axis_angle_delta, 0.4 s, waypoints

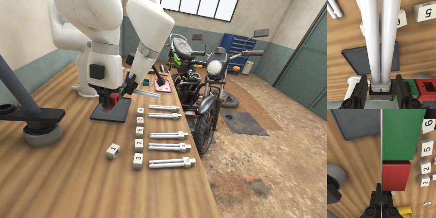R 204 29 158, -5 -17 -98, 96 -27 0, 1. L 288 137 162, -32 9 -94, -27 -96 0, 46. Camera 317 -411 442, 17 81 -56, 98 -10 16

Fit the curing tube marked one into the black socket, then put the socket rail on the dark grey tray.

right position: -0.5 0.9 0.0; rotation: 0.82 -0.57 0.02 0.2; gripper: 0.0
left position: 0.7 -0.1 3.6; rotation: -0.63 -0.75 0.21 0.3
